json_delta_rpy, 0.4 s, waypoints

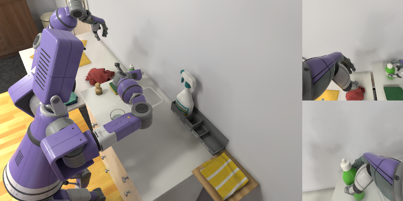R 597 190 1047, 27 71 -65, 93 -36 0, 48, tips 15 11 125, 23 71 126, 6 78 126, -10 40 66. L 495 340 1270, 3 -8 -100, -94 -34 0, 32, tips 15 -23 124, 23 -70 126, 6 -70 125, -10 -40 66. Base. Camera 13 -694 1955, 43 52 -74, 78 -62 2

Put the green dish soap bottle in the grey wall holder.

{"right": {"position": {"x": -0.2, "y": 0.1, "z": 9.0}, "grip": 0.29, "thumb": {"thumb_x": 0.9, "thumb_y": 20.2, "thumb_z": -3.1}, "index": {"index_x": -1.4, "index_y": -11.3, "index_z": -3.0}, "middle": {"middle_x": 0.0, "middle_y": -10.3, "middle_z": -3.2}, "ring": {"ring_x": 0.0, "ring_y": 0.0, "ring_z": -3.0}}, "left": {"position": {"x": -0.1, "y": 0.0, "z": 0.1}, "grip": 0.34, "thumb": {"thumb_x": 0.1, "thumb_y": 0.5, "thumb_z": -0.1}, "index": {"index_x": 0.3, "index_y": -0.4, "index_z": 0.0}, "middle": {"middle_x": -0.1, "middle_y": 0.0, "middle_z": 0.2}, "ring": {"ring_x": 0.0, "ring_y": 0.2, "ring_z": 0.1}}, "base": {"forward": -0.1, "left": 0.1, "turn_left": 0.0}}
